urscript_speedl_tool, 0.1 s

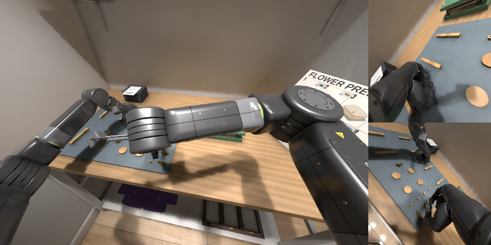R -94 344 256, 0 100 2, -17 -2 99, 5, tips 18 32 106, 18 59 108, 6 45 65, -10 42 58, -22 41 52. L -259 429 495, 1 100 1, -64 2 -77, 17, tips 17 -25 106, 17 -70 108, 6 -43 75, -10 -40 66, -21 -39 60. Base. Head 0 30. Camera 433, 0 65 76, 100 0 0

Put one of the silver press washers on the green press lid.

speedl(in_tool([0.000, 0.000, 0.000, 0.00, 0.00, 0.00]), a=5) # right
rq_move(255) # right
set_thumb([0.000, 0.000, 0.000]) # right
set_index([0.000, 0.000, 0.000]) # right
set_middle([0.000, 0.000, 0.000]) # right
set_ring([0.000, 0.000, 0.000]) # right
set_little([0.000, 0.000, 0.000]) # right
speedl(in_tool([0.000, 0.000, 0.000, 0.00, 0.00, 0.00]), a=5) # left
rq_move(212) # left
set_thumb([0.000, -0.015, -0.001]) # left
set_index([0.000, 0.013, -0.001]) # left
set_middle([0.000, 0.000, 0.000]) # left
set_ring([0.000, 0.000, 0.000]) # left
set_little([0.000, 0.000, 0.000]) # left
set_base([0.000, 0.000, 0.00])
set_head([0.00, 0.00])
